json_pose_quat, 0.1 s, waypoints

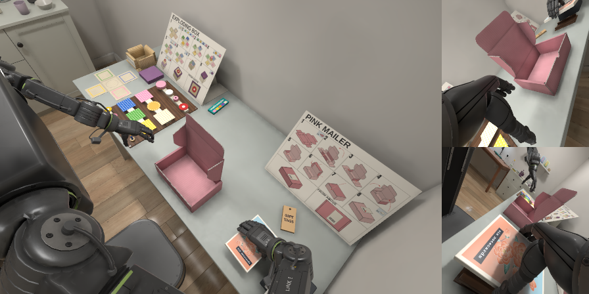R 398 -352 87, 1 12 -99, 3 99 12, 81, tips 14 -22 96, 17 92 101, 4 91 105, -10 92 101, -23 87 86. L 323 185 128, 11 -7 -99, -84 52 -13, 81, tips 13 10 103, 18 -89 104, 4 -90 105, -10 -90 102, -23 -88 86. Base. Camera 186 -382 858, 41 39 -82, 74 -67 5
{"right": {"position": [0.398, -0.352, 0.087], "rotation": [0.004, 0.017, 0.998, 0.061], "gripper": 0.081, "thumb": [0.014, -0.022, 0.096], "index": [0.017, 0.092, 0.101], "middle": [0.004, 0.091, 0.105], "ring": [-0.010, 0.092, 0.101], "little": [-0.023, 0.087, 0.086]}, "left": {"position": [0.323, 0.185, 0.128], "rotation": [0.033, -0.484, 0.872, -0.059], "gripper": 0.081, "thumb": [0.013, 0.010, 0.103], "index": [0.018, -0.089, 0.104], "middle": [0.004, -0.090, 0.105], "ring": [-0.010, -0.090, 0.102], "little": [-0.023, -0.088, 0.086]}, "base": [0.000, 0.000, 0.000]}

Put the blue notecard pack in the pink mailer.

{"right": {"position": [0.395, -0.332, 0.104], "rotation": [0.020, 0.093, 0.987, 0.126], "thumb": [0.011, -0.020, 0.097], "index": [0.017, 0.084, 0.103], "middle": [0.004, 0.080, 0.107], "ring": [-0.010, 0.085, 0.103]}, "left": {"rotation": [0.033, -0.484, 0.872, -0.063], "thumb": [0.012, 0.010, 0.104], "index": [0.018, -0.090, 0.104], "middle": [0.003, -0.090, 0.106], "ring": [-0.010, -0.089, 0.102], "little": [-0.023, -0.087, 0.086]}}
